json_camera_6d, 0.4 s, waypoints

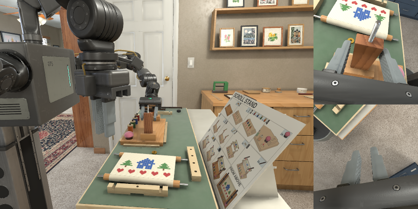R -108 51 359, 0 97 24, 82 13 -55, 18. L -39 61 811, -7 69 -72, -100 -2 9, 50. Base. Camera 399, -1 -97 -24
{"right": {"position": [-0.108, 0.051, 0.359], "rotation": [0.566, -0.198, 0.800, 0.825, 0.134, -0.550], "gripper": 0.018}, "left": {"position": [-0.039, 0.061, 0.811], "rotation": [-0.047, -0.719, -0.693, -0.996, -0.017, 0.086], "gripper": 0.050}, "base": [0.000, 0.000, 0.000]}

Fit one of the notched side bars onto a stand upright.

{"right": {"position": [-0.108, 0.051, 0.359], "rotation": [0.566, -0.198, 0.800, 0.825, 0.133, -0.550], "gripper": 0.018}, "left": {"position": [-0.037, 0.002, 0.819], "rotation": [0.035, -0.680, -0.733, -0.997, -0.076, 0.022], "gripper": 0.035}, "base": [0.000, 0.000, 0.000]}
